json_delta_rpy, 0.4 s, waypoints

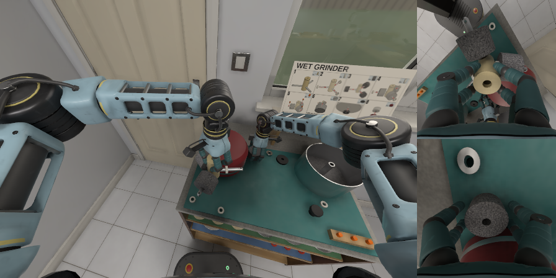R 578 -250 862, 0 0 -100, -98 18 0, 72, tips 19 -44 131, 19 44 131, -19 44 131, -19 -44 131. L 386 -22 1068, 1 -1 -100, 81 59 0, 18, tips 19 18 130, 19 -17 130, -19 -16 130, -19 16 130. Base. Camera 136 -2 1443, 68 -1 -73, -1 -100 0

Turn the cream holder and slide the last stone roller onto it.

{"right": {"position": {"x": -0.3, "y": 0.1, "z": 0.2}, "rotation": {"roll": 0.5, "pitch": 0.2, "yaw": 0.1}, "grip": 0.20, "thumb": {"thumb_x": 0.0, "thumb_y": 27.0, "thumb_z": -3.8}, "index": {"index_x": 0.0, "index_y": -35.8, "index_z": -6.8}, "middle": {"middle_x": 0.0, "middle_y": -35.6, "middle_z": -6.8}, "ring": {"ring_x": 0.0, "ring_y": 35.7, "ring_z": -6.8}}, "left": {"position": {"x": 0.0, "y": 0.0, "z": 3.4}, "rotation": {"roll": 0.3, "pitch": 0.0, "yaw": 0.0}, "grip": 0.03, "thumb": {"thumb_x": -2.0, "thumb_y": -25.1, "thumb_z": -12.5}, "index": {"index_x": 8.0, "index_y": 39.0, "index_z": -26.0}, "middle": {"middle_x": 8.0, "middle_y": 37.0, "middle_z": -26.0}, "ring": {"ring_x": 8.0, "ring_y": -37.0, "ring_z": -24.0}}, "base": {"forward": -0.1, "left": -0.1, "turn_left": 0.0}}
